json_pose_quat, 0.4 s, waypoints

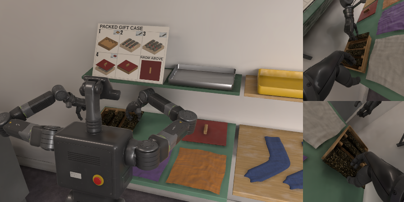R 584 43 822, 25 0 -97, 2 100 0, 34, tips 15 21 125, 24 70 126, 6 69 124, -10 42 58, -22 41 52. L 441 280 888, 9 1 -100, -70 71 -6, 46, tips 15 -16 125, 24 -77 125, 7 -77 126, -10 -40 66, -21 -39 59. Base. Camera -766 -547 1788, 82 29 -50, 31 -95 -5
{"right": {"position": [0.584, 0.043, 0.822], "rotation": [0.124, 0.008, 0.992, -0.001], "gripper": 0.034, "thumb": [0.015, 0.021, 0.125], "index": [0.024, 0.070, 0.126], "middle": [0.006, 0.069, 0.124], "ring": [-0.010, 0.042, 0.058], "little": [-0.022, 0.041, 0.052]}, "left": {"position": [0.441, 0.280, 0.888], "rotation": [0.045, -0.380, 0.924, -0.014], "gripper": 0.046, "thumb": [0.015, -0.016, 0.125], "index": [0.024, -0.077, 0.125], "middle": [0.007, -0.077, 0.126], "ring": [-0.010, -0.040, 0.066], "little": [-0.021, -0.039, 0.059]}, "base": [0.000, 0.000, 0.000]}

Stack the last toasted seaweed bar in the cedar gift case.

{"right": {"position": [0.584, 0.048, 0.820], "rotation": [0.123, 0.009, 0.992, -0.001], "gripper": 0.020, "thumb": [0.015, 0.029, 0.124], "index": [0.023, 0.063, 0.125], "middle": [0.006, 0.066, 0.124], "ring": [-0.010, 0.041, 0.062], "little": [-0.021, 0.040, 0.056]}, "left": {"position": [0.441, 0.279, 0.889], "middle": [0.007, -0.077, 0.125]}}
